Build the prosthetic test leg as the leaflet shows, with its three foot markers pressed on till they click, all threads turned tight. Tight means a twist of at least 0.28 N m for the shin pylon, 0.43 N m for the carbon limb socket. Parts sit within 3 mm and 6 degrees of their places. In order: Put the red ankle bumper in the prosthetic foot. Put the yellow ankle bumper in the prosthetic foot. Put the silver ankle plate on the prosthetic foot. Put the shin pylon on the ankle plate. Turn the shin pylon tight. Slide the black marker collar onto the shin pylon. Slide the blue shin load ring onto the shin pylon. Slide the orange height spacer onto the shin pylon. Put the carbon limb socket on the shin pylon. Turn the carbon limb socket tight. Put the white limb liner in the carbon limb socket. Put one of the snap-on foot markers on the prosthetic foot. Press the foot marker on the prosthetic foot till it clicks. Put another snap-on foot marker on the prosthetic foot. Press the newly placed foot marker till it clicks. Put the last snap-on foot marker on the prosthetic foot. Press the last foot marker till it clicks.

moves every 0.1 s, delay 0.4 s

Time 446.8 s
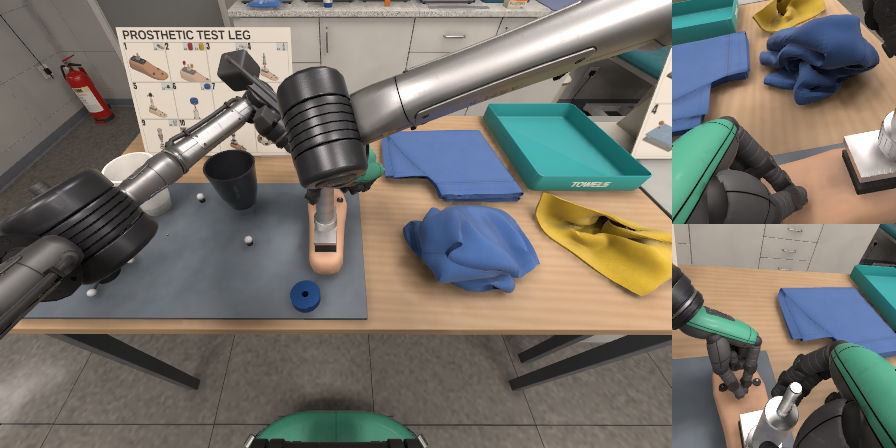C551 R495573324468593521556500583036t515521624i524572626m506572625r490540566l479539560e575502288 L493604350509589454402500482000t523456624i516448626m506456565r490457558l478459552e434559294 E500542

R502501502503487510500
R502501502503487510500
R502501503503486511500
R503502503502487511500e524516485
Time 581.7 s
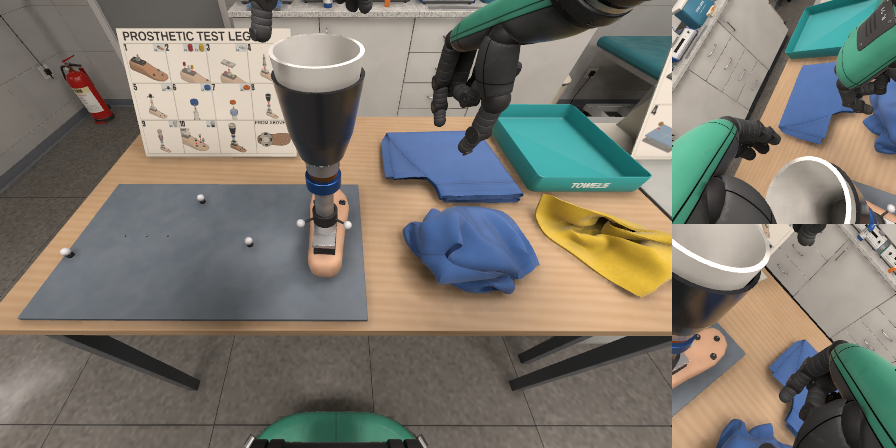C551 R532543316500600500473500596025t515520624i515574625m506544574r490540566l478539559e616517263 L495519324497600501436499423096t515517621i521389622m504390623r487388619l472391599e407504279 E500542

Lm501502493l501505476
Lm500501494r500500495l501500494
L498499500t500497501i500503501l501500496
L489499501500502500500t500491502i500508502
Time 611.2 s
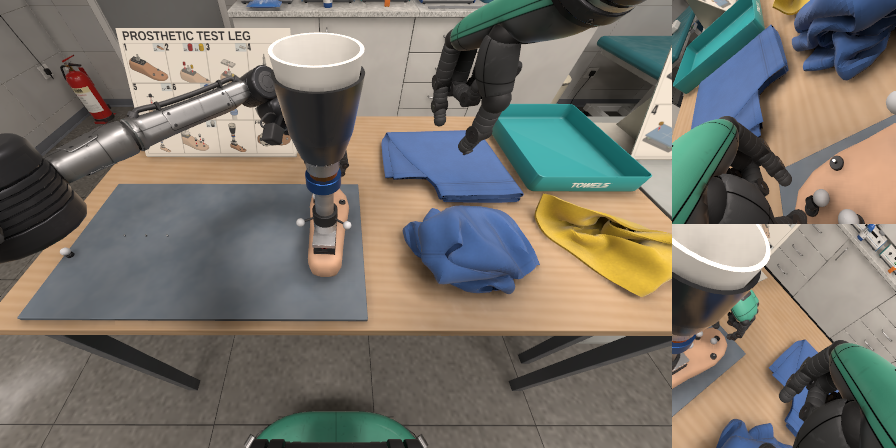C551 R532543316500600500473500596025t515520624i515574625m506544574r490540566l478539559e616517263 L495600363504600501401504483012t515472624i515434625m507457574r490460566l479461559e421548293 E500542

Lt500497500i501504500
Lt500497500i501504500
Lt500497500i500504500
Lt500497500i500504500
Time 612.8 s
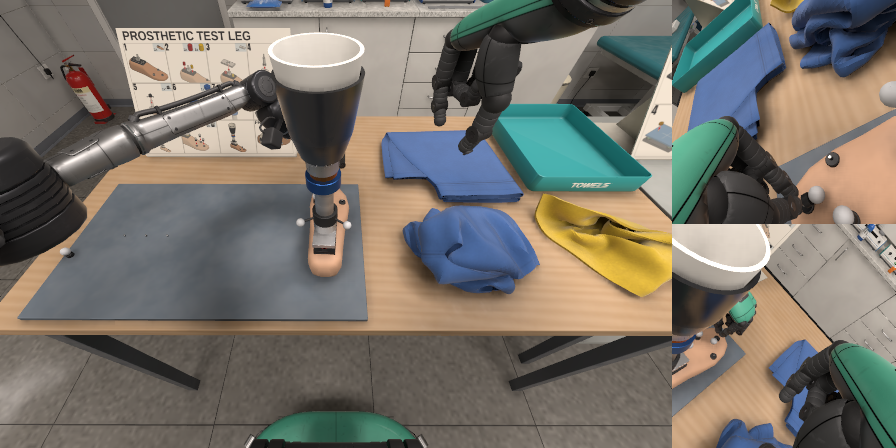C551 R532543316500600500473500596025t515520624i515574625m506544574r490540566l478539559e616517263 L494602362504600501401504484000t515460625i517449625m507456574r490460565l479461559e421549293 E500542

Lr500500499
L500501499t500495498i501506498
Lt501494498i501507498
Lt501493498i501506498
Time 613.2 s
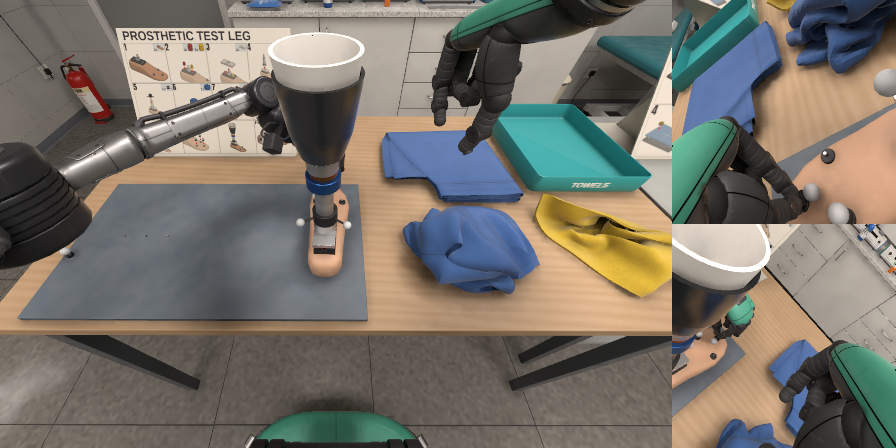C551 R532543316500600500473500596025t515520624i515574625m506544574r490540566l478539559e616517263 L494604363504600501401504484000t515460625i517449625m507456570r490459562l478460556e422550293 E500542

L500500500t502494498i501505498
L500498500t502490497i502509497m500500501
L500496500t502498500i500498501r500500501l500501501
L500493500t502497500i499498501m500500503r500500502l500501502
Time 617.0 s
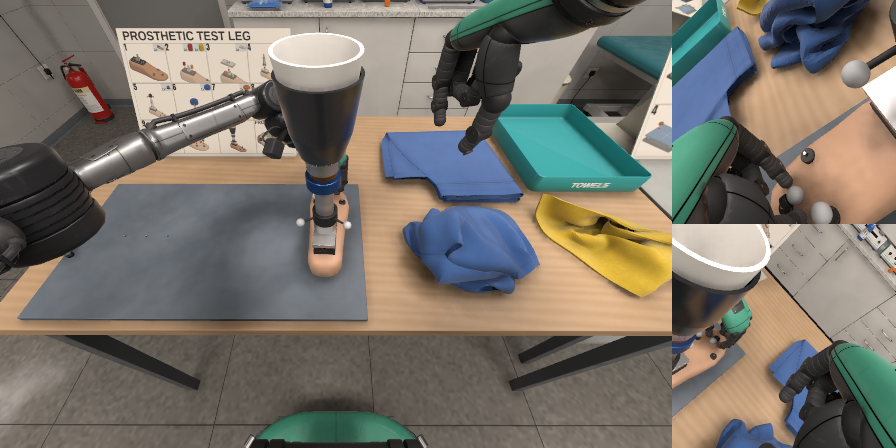C551 R532543316500600500473500596025t515520624i515574625m506544574r490540566l478539559e616517263 L495607360499600500400499495009t515471625i515437626m507457574r490459566l478461560e425551293 E500542

Lt501494498i502509497m500500499r500500499l500500499
Lt501489496i502512495m500500497r500500497l501500497
Li502510496
Lt501489497i501511497m500500497r500500497l501499497
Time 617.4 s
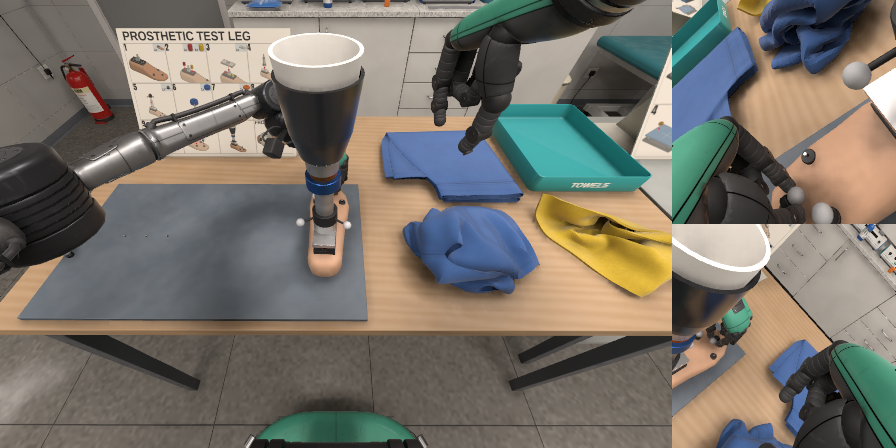C551 R532543316500600500473500596025t515520624i515574625m506544574r490540566l478539559e616517263 L495607360499600500400499495003t515467625i516441627m507457574r490459566l478461560e425550294 E500542

Lt501492498i501508498m500500497r499500497
Lt501495499i501506499m500500497l500500498
Lt501494499m500500497r500499497l500500498
Lr500499498
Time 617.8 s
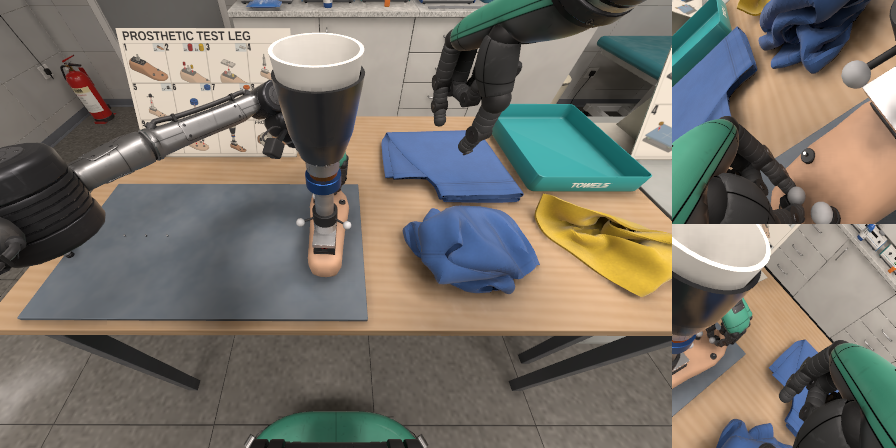C551 R532543316500600500473500596025t515520624i515574625m506544574r490540566l478539559e616517263 L495607360499600500400499495002t515467624i516443626m507456571r491459563l479461557e425550293 E500542

L500494500i501505498r500499499
L498484500500499500500
L493478500500494500500
L487480499500488500500e477487494
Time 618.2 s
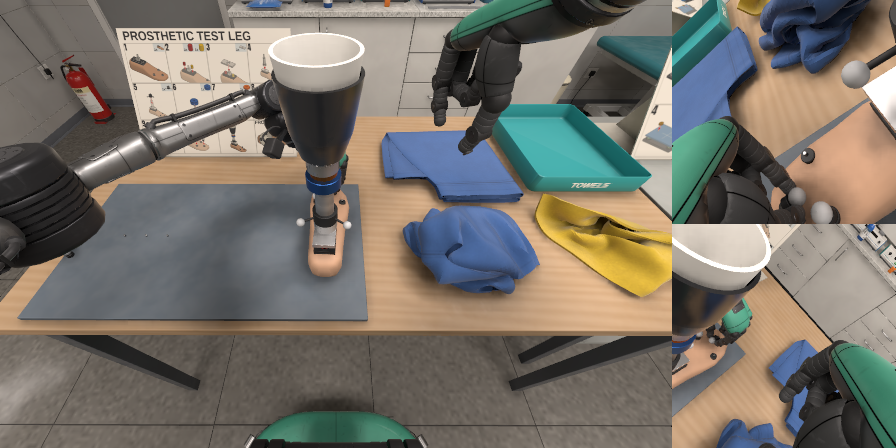C551 R532543316500600500473500596025t515520624i515574625m506544574r490540566l478539559e616517263 L495607360499600500400499495003t515468625i516443626m507456568r490459560l479460554e425550293 E500542

L482487499500483500500e472488491
L480493499500481499500e472492489
L480498499500481499500t501493498i501507498m500500501r500500501l500500501
L480499500500481500500t501492498i501508498m499500500r499500500
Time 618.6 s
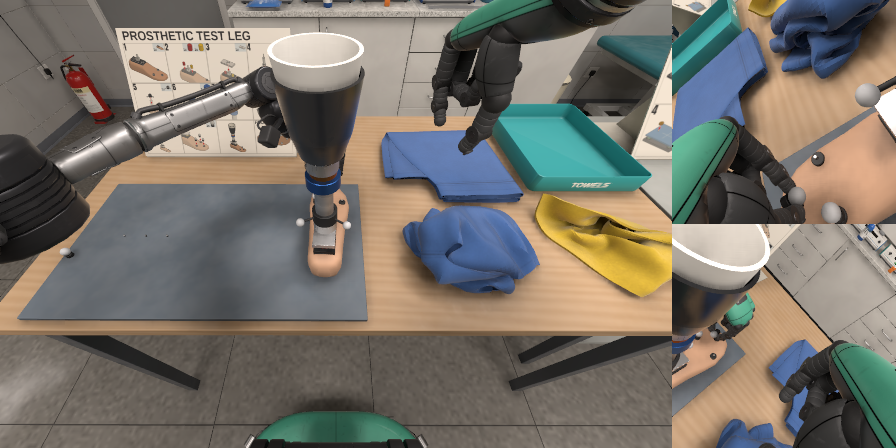C551 R532543316500600500473500596025t515520624i515574625m506544574r490540566l478539559e616517263 L493600360499600500401499489003t515467625i516442626m507456567r490458560l479460554e422548293 E500542

L480500499499481500500t501491497i501509497m500500499r500500499l500499499
L480499499499481500500t501490497i501510497m500499498r500499498
L479499499500481500500i502511497m500499497r500499498l500499498
L479499500501481500500t502489497r500499498l500499498
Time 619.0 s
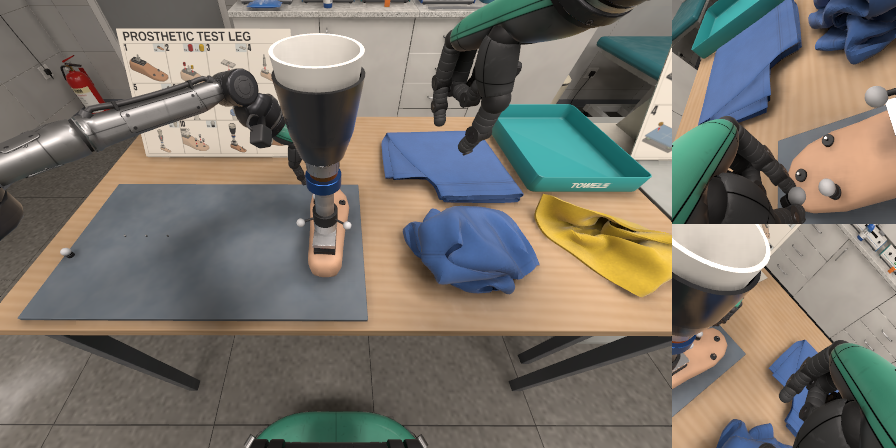C551 R532543316500600500473500596025t515520624i515574625m506544574r490540566l478539559e616517263 L484598359499600501407500462002t515467625i516442626m507456568r490459560l479460554e410544289 E500542

L480499499500481501500t501489497i502511496m500500498r500499498e485491489
L480499499499480501500e488491491
L481499500500480500500e489493491
L482500500500481500500
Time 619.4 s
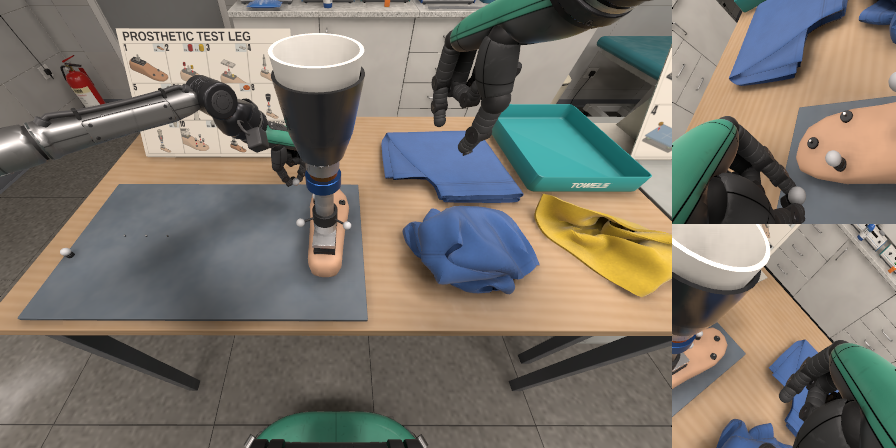C551 R532544316500600500473500596025t515520624i515574625m506544574r490540566l478539559e616518263 L475597359500600500422500437002t515467624i516443626m506455565r490458558l478459553e402542283 E500542

L485500499500481500500t501491497i501509497m500500499r500500499
L489502499500481501500t501494498i501506498m500500501r500501500
L492502499500481501500t501495499i501505499m500500502r500501502l501501502
L493502500500481500500t501493498i501506498m500501503
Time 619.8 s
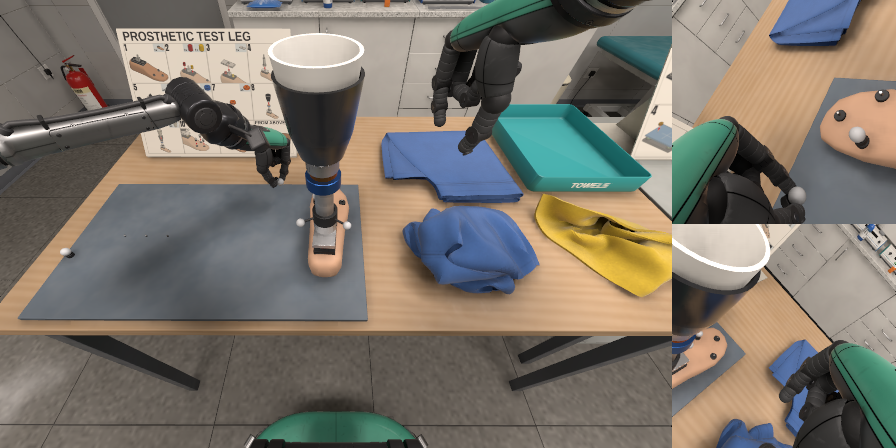C551 R532543316500600500473500596025t515520624i515574625m506544574r490540566l478539559e616518263 L467597359500600500443500418002t515467625i516443626m506455564r490457557l478458551e396539279 E500542

L494504499500481500500t501494498i501506498r500501502l501501502
L494505499500481500500m500500502r500500502
L496509499500485500500l500501501
L498514500500492501500t501494499m500500501r500500501e504502504
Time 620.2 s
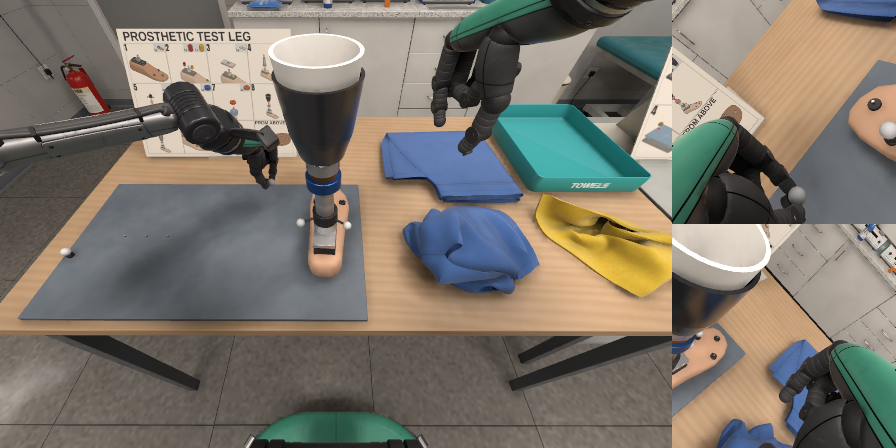C551 R532544316500600500473500596025t515520624i515574625m506544574r490540566l478539559e616518263 L462598359499600501469500405003t515467624i516442626m507455565r490458558l478459552e394538277 E500542

L499514500499497501500
hold
L500501500500499500500
hold
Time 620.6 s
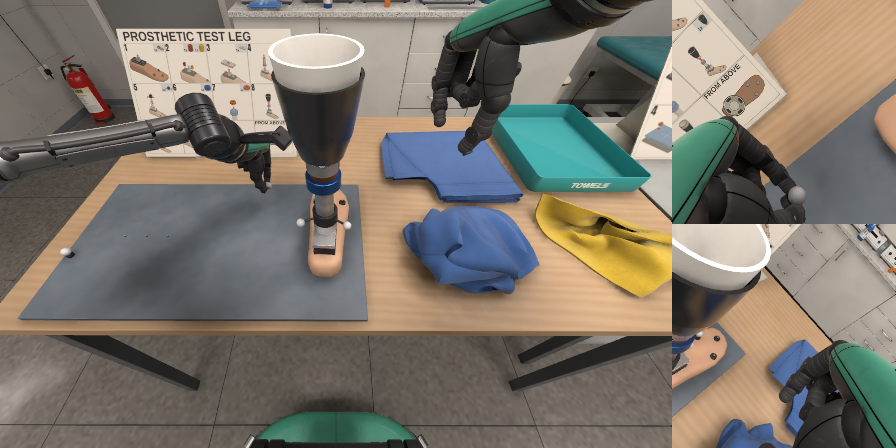C551 R532544316500600500473500596025t515520624i515574625m506544574r490540566l478539559e616517263 L460601359500600501493501400003t515467624i516443626m507456567r490458560l479460554e395540278 E500542

hold
L500501499
L500503499
L499504500
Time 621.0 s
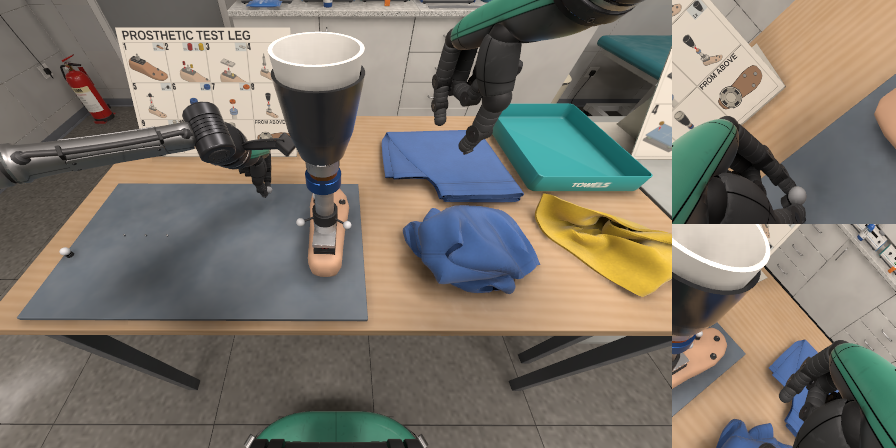C551 R532543316500600500473500596025t515520624i515574625m506544574r490540566l478539559e616517263 L460604359499600500495500400003t515467625i516443626m507456568r490458560l478460554e396540279 E500542

L499504500
L500504499
L500503500
L500502500
hold
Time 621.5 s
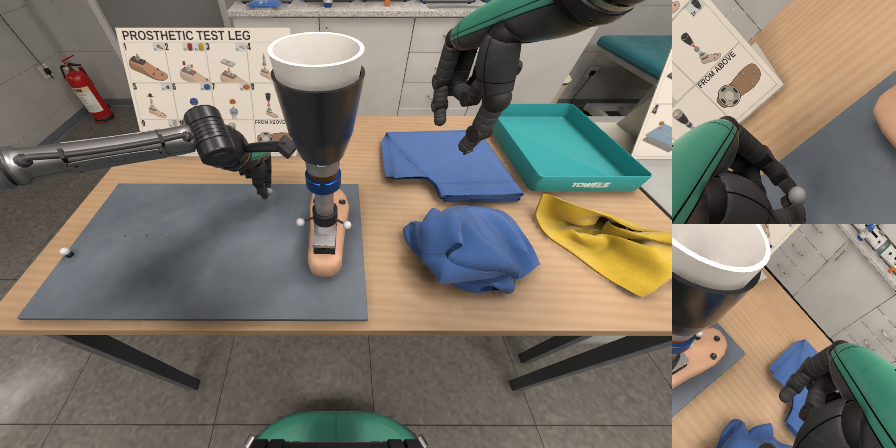C551 R532543316500600500473500596025t515520624i515574625m506544574r490540566l478539559e616517263 L460605359499600500495500400003t515467625i516443626m507456568r490458560l478460554e396541279 E500542

hold
hold
Lt500497499i500503499
Lt501500500i500501500
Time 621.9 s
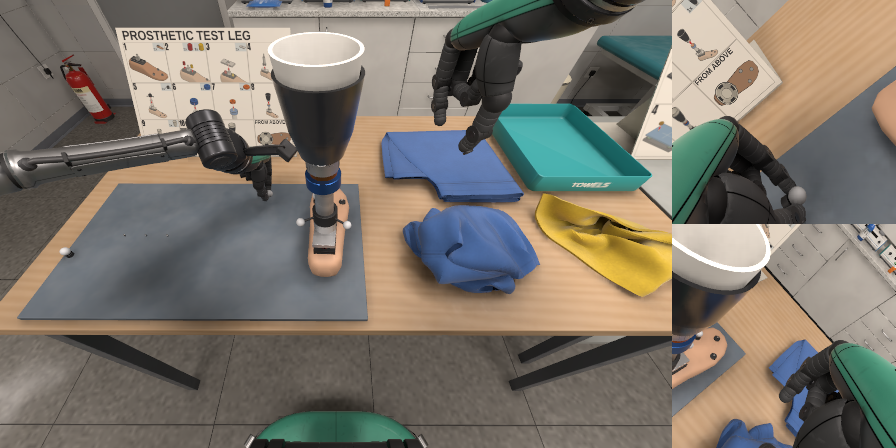C551 R532543316500600500473500596025t515520624i515574625m506544574r490540566l478539559e616517263 L460606358499600500495500400003t516467625i516443626m507456568r490458560l478460554e396541279 E500542

Lt500501500i500499500
Lt500502500i500498500
Lt500502500i500498500
Lt500503500i500497500
Lt500507500i499491500m500500502r500500502l500500502
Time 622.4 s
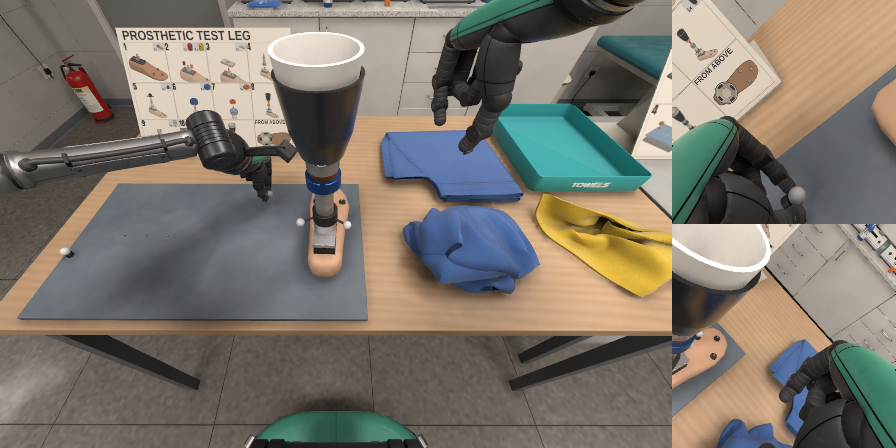C551 R532543316500600500473500596025t515520624i515574625m506544574r490540566l478539559e616517263 L460607358499600500495500400004t516468625i516442626m507456568r490458560l478460554e396541279 E500542

Li499490500l500501504
Lt499503500m500500502r500500503
Li500497499m500500502l501501502
Li500500499m500500502r500500502l501500502
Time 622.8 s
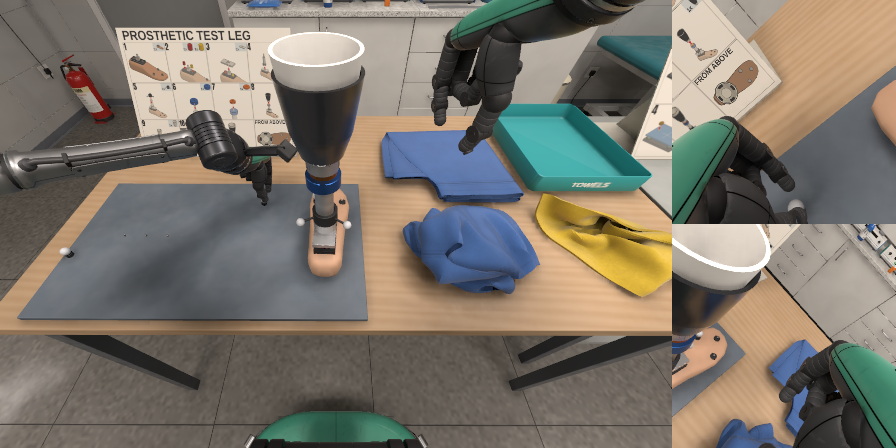C551 R532543316500600500473500596025t515520624i515574625m506544574r490540566l478539559e616517263 L460606358499600500495500400008t516471625i516439626m507456568r490458560l478460554e396541279 E500542

Lm500500502r500500502
Lm500500502
Lm500500502r500501501
hold
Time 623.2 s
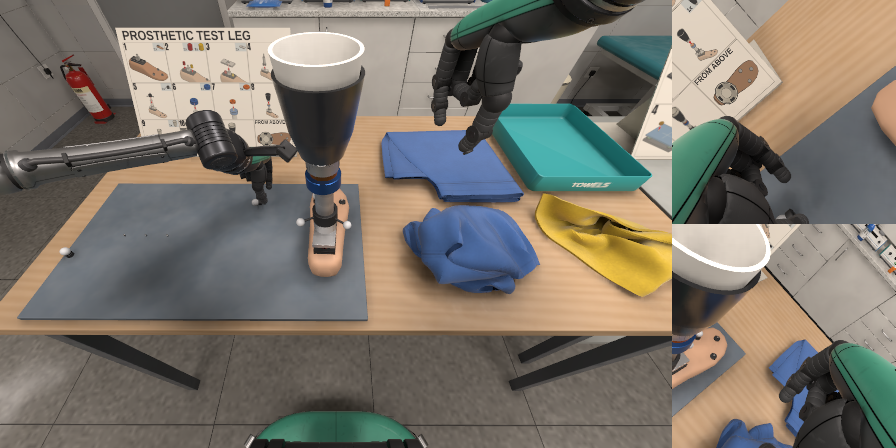C551 R532543316500600500473500596025t515520624i515574625m506544574r490540566l478539559e616517263 L460606358499600500495500400017t515476625i515430626m507456571r490459563l479461558e396541279 E500542

Lm500500502r500501501
hold
L499500500500500498500t500497499i500501500
L496500500500499495500t501492498i501505499m500500498r500500499l500500499
L492500499501497490500t500498500i500501500m499500500r499500500l500499500
L489500498501495486500t500496499i500503499m500500499r500500499l500500499
L486501498500495484500t500494499i500506499m500500497r500500497l500500497
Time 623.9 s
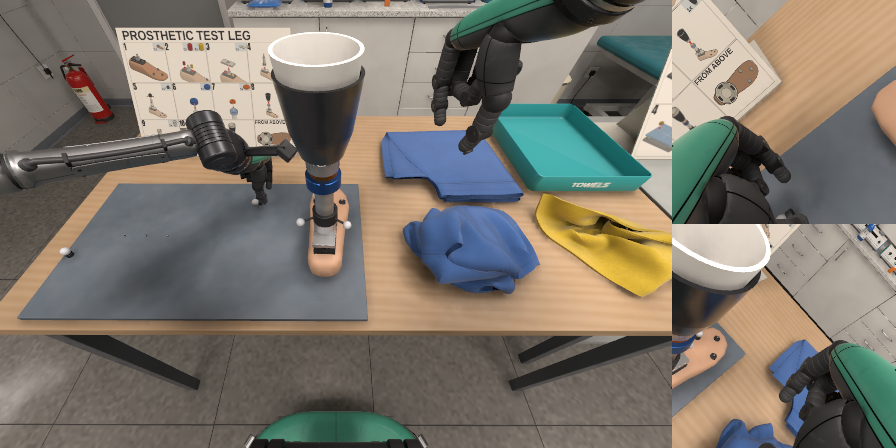C551 R532543316500600500473500596025t515520624i515574625m506544574r490540566l478539559e616517263 L460606358499600500495500400017t515476625i515431625m507456574r490460566l479461560e396541279 E500542

L486500499500495482500t500503501i499499501m500500501r500500501l500500501
L486501499501494482500
L486501498501494482500t500506501m500500502r500500502l500500502
L486501498501495483500i500499500
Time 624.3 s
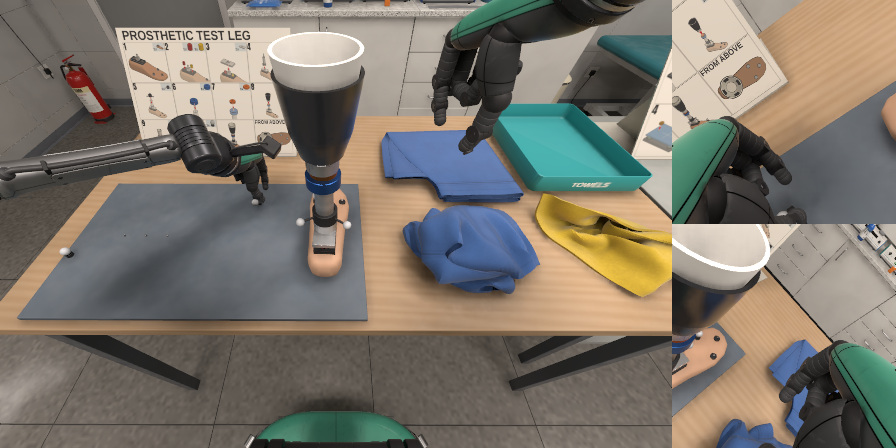C551 R532543316500600500473500596025t515520624i515574625m506544574r490540566l478539559e616517263 L457607358512599501499501400011t515471624i516433625m506456574r490460566l479461559e391543274 E500542

L487501498501495483500
L489501499500495485500
L492501499500497489500
L495500499500498494500
